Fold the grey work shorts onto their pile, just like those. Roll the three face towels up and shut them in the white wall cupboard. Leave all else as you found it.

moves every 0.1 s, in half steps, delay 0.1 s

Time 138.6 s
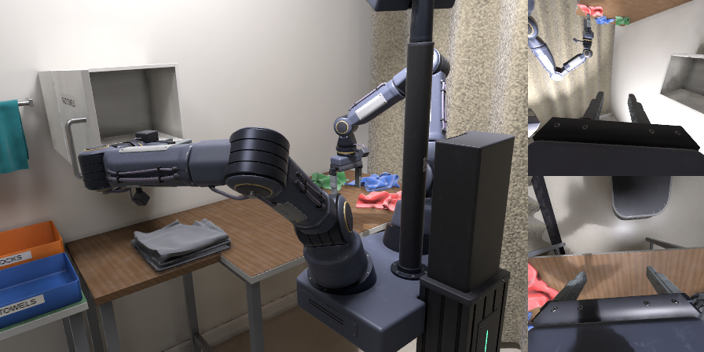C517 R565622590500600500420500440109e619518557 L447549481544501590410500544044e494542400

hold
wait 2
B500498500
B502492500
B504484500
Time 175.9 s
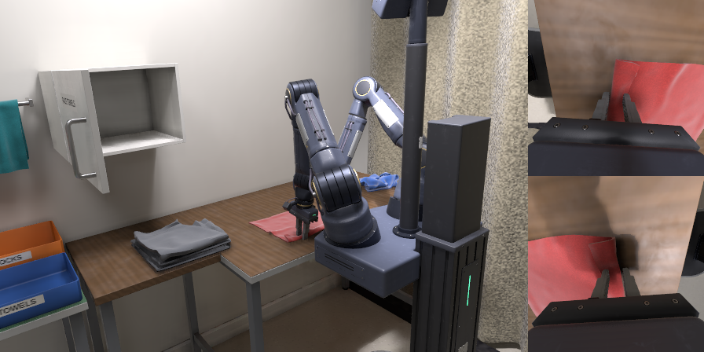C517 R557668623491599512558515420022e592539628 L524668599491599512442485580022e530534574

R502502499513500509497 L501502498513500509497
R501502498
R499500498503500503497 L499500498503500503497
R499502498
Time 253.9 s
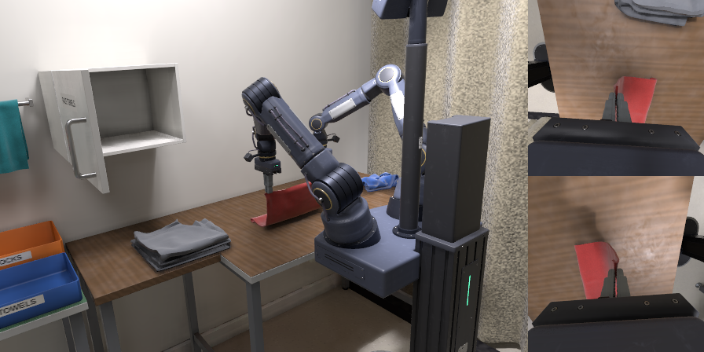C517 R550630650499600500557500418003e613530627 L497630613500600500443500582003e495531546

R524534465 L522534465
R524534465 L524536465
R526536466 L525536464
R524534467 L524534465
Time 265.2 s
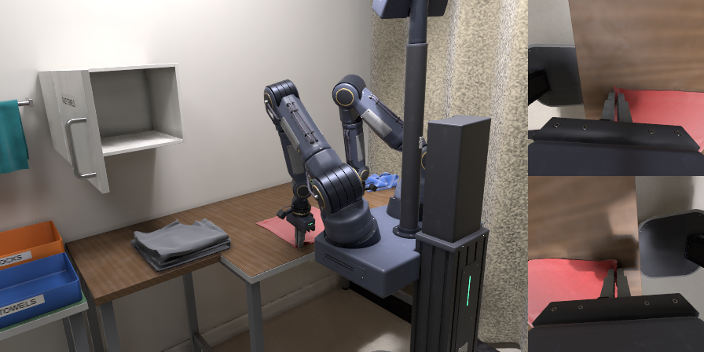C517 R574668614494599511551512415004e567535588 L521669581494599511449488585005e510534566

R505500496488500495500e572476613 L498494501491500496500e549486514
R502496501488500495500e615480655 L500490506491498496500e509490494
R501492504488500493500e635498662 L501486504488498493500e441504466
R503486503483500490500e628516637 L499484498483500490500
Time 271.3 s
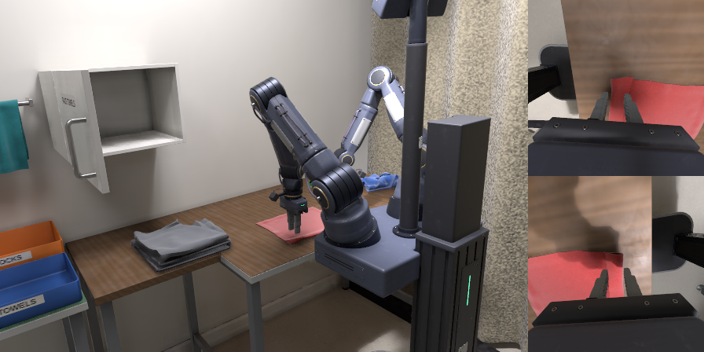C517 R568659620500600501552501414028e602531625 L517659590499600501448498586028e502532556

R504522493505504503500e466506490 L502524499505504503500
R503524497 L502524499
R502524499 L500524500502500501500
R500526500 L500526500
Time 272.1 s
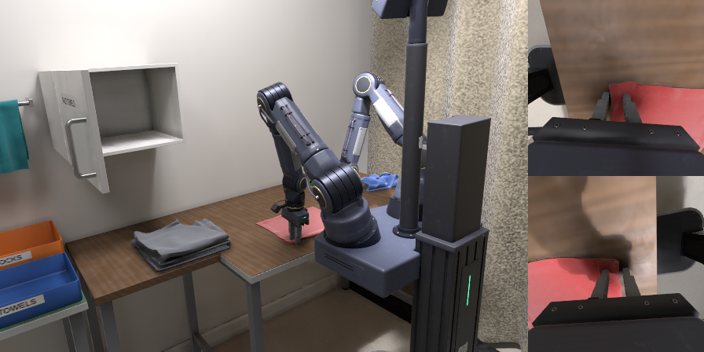C517 R569668619498600504550505414025e592535623 L517668590497600505450494586025e505536564

R502502499500500500500
R501502498
R501504498500500500497 L501502498500500500497
hold
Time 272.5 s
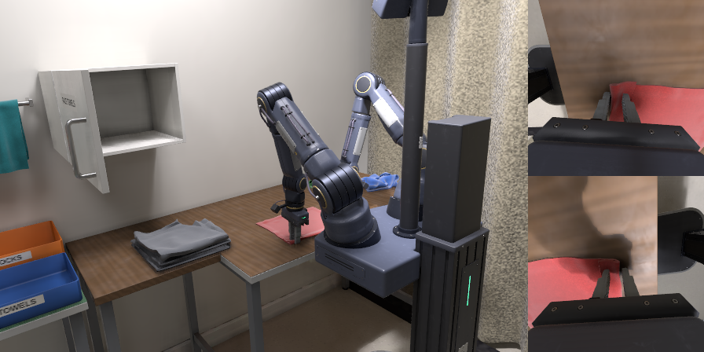C517 R569668620497600504550505414019e592535623 L517668590497600505450494586021e505536564

R503502497500500500497 L501502498498500501497
hold
L501502498500500500497
hold
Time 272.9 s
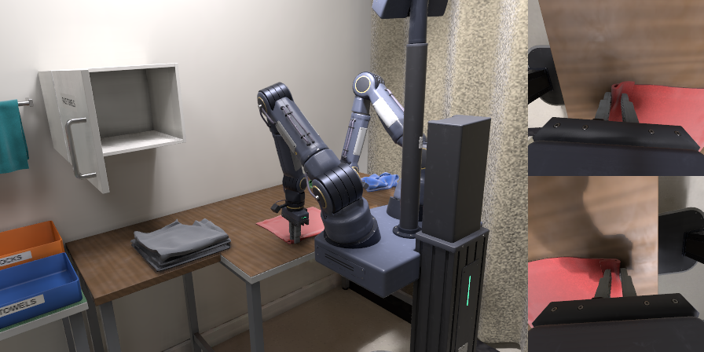C517 R569668620497600505550506414016e591534622 L517668590497600505450494586017e505536564

hold
hold
R503504497498500499497
R503504497498500499492
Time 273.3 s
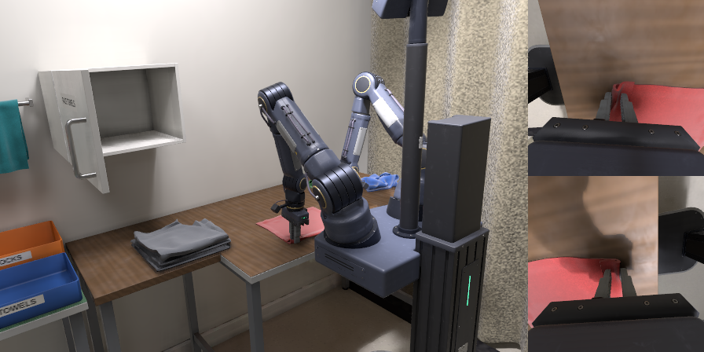C517 R569668620497600505550505414016e592534623 L517668590497600505450494586016e505536564

R503502497499500498497
R503504495500500500505
hold
hold
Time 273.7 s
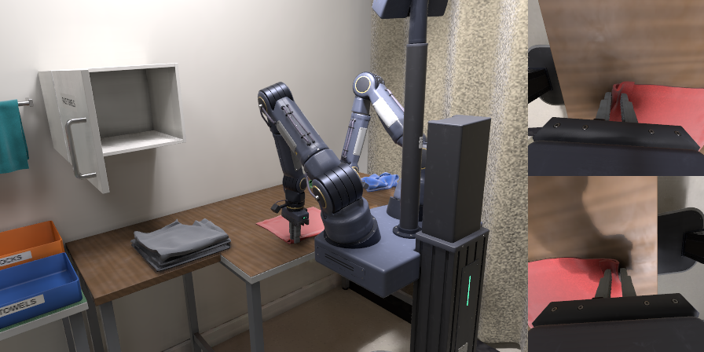C517 R569668619497600505550505414016e591534622 L517668590497600505450494586016e505536564

R502502499499500498497 L501502498498500499497
hold
hold
hold
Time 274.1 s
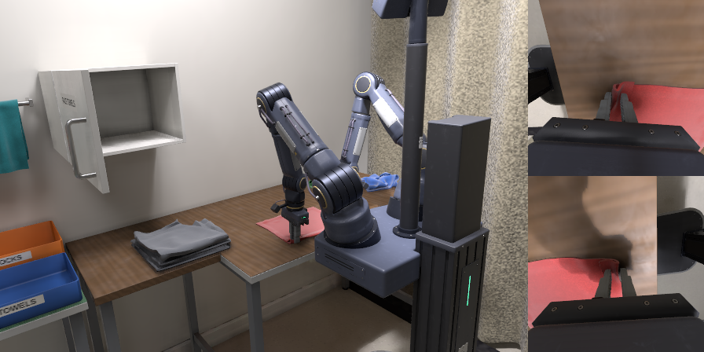C517 R569668619498600505550505414013e592534623 L517668590497600505450494586016e504536564

R503504497500500500497 L501502496500500500497
L501502496500500500497
R503504497500500500497 L501502498500500500497
L501502498500500500497
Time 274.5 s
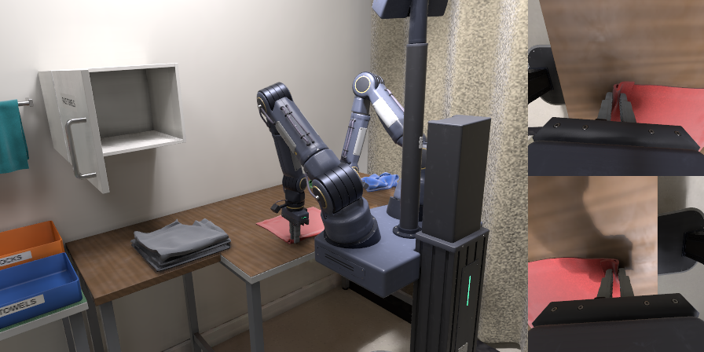C517 R569668620497600505550506414007e591534622 L517668590497600505450494586012e505536564

R503504497498500499497 L501504498500500500497
hold
L499502498498500501497
L499502498
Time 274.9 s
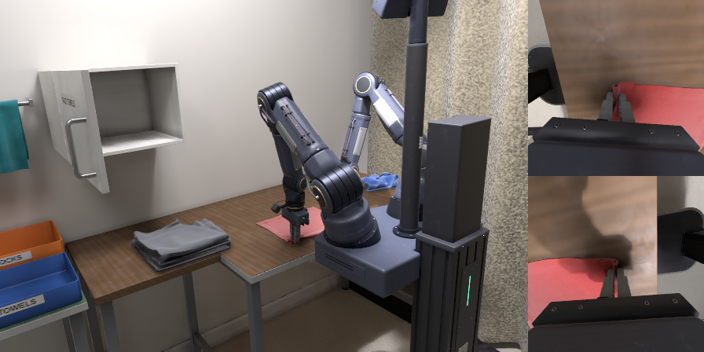C517 R569668619497600504550505414004e592535623 L517668590497600505450494586007e505536564

L499504498500500500500
R502504499500500500507
hold
hold
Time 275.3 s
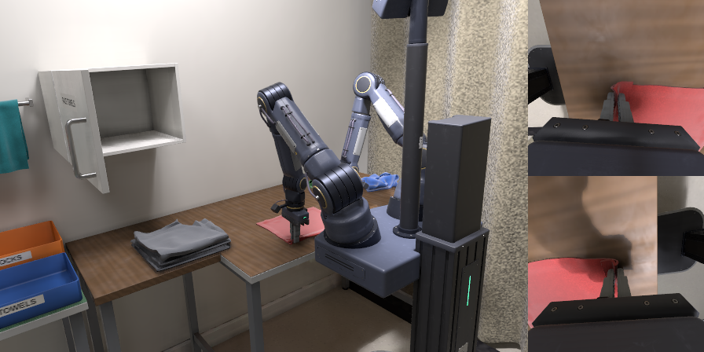C517 R569668619497600504550505414005e592535623 L517668590497600505450494587007e505536564

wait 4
R501498502490500492500 L496498501488500495500
R502490506477502485500 L494490502476500488500
R502488508468502482500 L495488504468500482497
R501486504468500482500 L498486501468500480500
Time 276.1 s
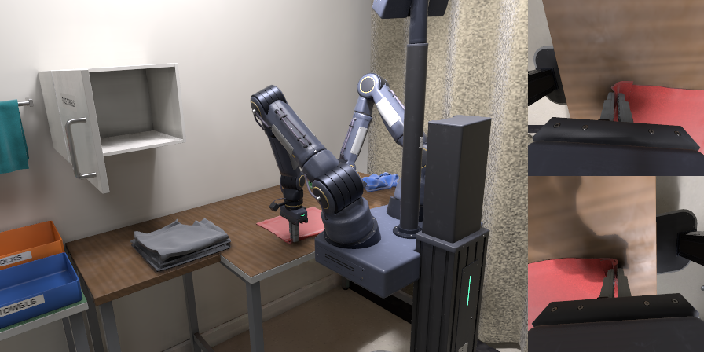C517 R569667620504600495549494413005e603540634 L516667590502600495450506586006e494541560

R501488502468500482500 L498488501468500482500
R499488504468500482500 L497488503468500482507
R498490507469500484500 L497490505468500482500
R496490507469500484500 L495490505468500482507
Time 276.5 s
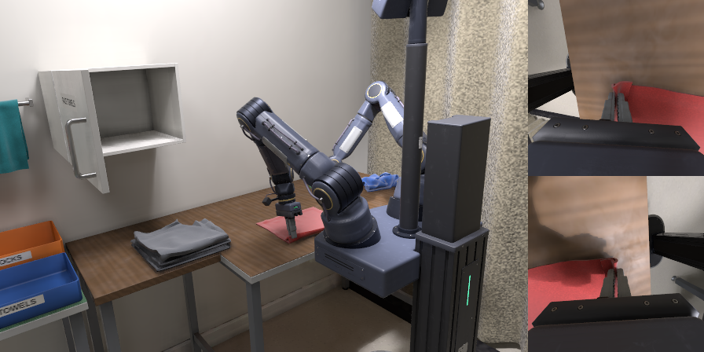C517 R568665622516595473547468417004e608549642 L516665591515595473453531582005e488550561

R496490507469500484500 L495492505468500482500
R496492507469500484500 L494492508471500483500
R496492507471500483500 L494492508471500483500
R496492507472500483500 L494492508471500485500
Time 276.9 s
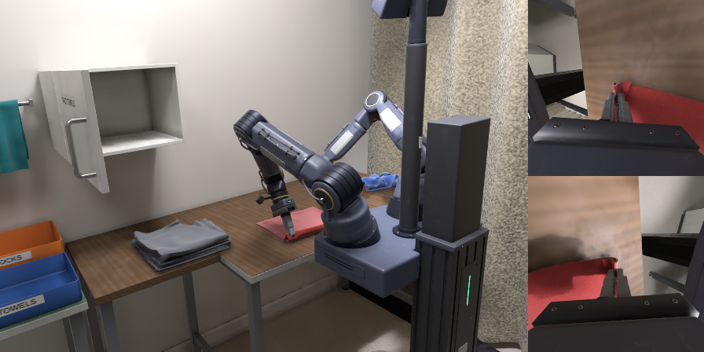C517 R567663624527584453542446427004e606559647 L515663593527584453458554573005e486560567

R497496505480500489500 L497494505480500489500
hold
R501498498
hold
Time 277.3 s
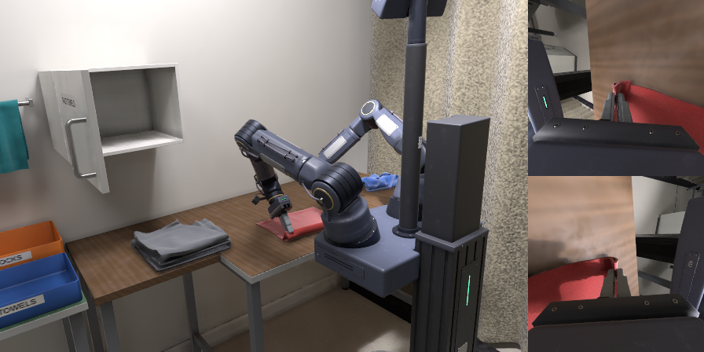C517 R567662625532576444538435434004e604564648 L514662594533576444462565566005e486565569

hold
hold
L499502498
L499502498
hold
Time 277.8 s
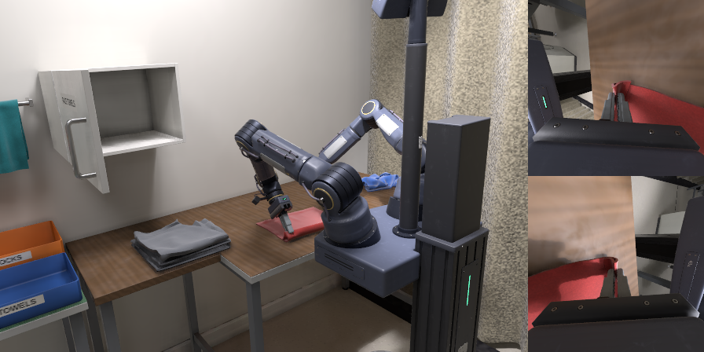C517 R566662625532576444538435434004e604563648 L514662594532576444462565566005e486565569

hold
R501498498490500492500 L501496498488500495500
R503496497478500487500 L501494496478500489500
R501496498473498485500 L501494498471500485500
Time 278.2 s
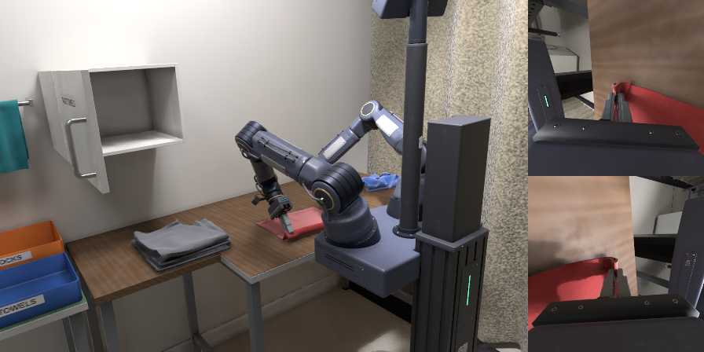C517 R567662624535571439535429439004e603567649 L514662594535571439464571561005e486568571

R501494498473498485500 L501492498471500485500
R502492499472500483500 L501492498471500485500
R500492500471500483500 L500492500473500485500
R499496502476500488500 L499496502478500487500
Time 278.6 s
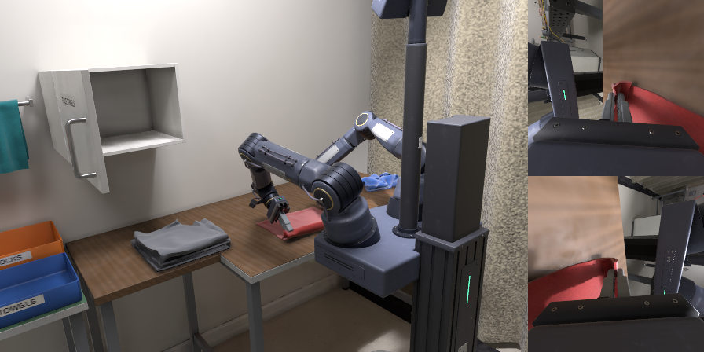C517 R566660625543553426526415454004e598578650 L514661594542553426473585546005e488579577

R497500505485498492500 L497498505485500492500
R495504512497500497500 L492502508495500497500
R492508515507500502500 L489508513505500503500
R492512517515500508500 L488512516513500509500
